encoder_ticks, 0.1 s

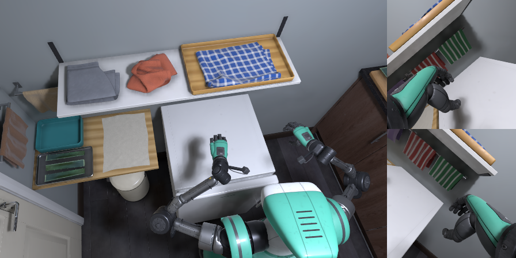R joints 72 58 -20 138 58 -90 44, 490 -176 218, 41 10 -91, 88 20 42, 50, tips 15 14 124, 21 79 126, 4 80 126, -13 80 122, -28 82 109. L joints 81 63 -30 138 61 -85 50, 489 163 218, 41 -11 -90, -88 19 -43, 50, tips 15 -14 125, 21 -79 126, 4 -79 125, -13 -80 122, -27 -82 109. Torso joints 141. Base. Camera 19 432 1360, 45 -13 -88, -19 -98 4
2869,2709,1823,3619,2711,1026,2552,50,15,14,124,21,79,126,4,80,126,-13,80,122,-28,82,109,2967,2769,1707,3624,2737,1085,2616,50,15,-14,125,21,-79,126,4,-79,125,-13,-80,122,-27,-82,109,141,0,0,2048

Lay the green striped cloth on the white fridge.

2841,2707,1841,3612,2712,1049,2577,55,15,12,124,21,82,126,4,82,126,-13,83,122,-28,85,109,2944,2773,1719,3617,2738,1111,2641,55,15,-11,125,21,-82,126,4,-82,125,-13,-82,122,-27,-85,109,141,0,0,2048
